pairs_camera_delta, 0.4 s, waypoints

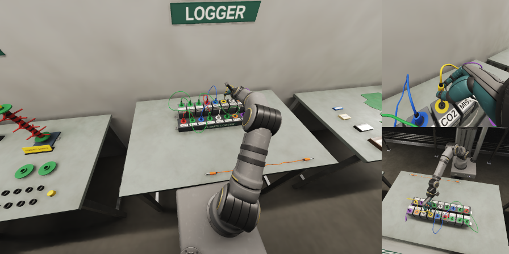R 236 -224 869, -48 6 87, 73 -53 44, 3, tips 13 28 105, 13 50 106, 5 38 54. Base. Camera 1545, 0 -64 -77

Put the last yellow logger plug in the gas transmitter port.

position x=+1 y=+13 z=+16 grip=-3 thumb thumb_x=+1 thumb_y=+8 thumb_z=-2 index index_x=+1 index_y=-7 index_z=-2 middle middle_x=+0 middle_y=+0 middle_z=+0 | base forward=+0 left=+0 turn_left=+0.0
